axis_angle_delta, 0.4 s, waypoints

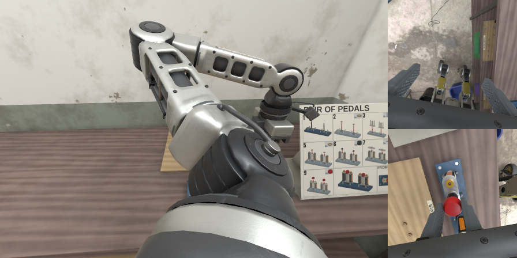R -32 -477 162, 0 0 -100, -33 94 0, 30. L 452 108 357, 0 0 -100, 0 -100 0, 110. Base. Head -74 32. Camera 64 -86 456, 23 -82 -52, -96 -27 0

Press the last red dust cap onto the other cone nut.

right position: -0.1 0.1 -0.3; rotation: 0.70 0.68 -0.22 0.2; gripper: 2.1
left position: 0.0 0.0 0.0
base: 0.0 0.0 0.0
head: 0.1 0.0
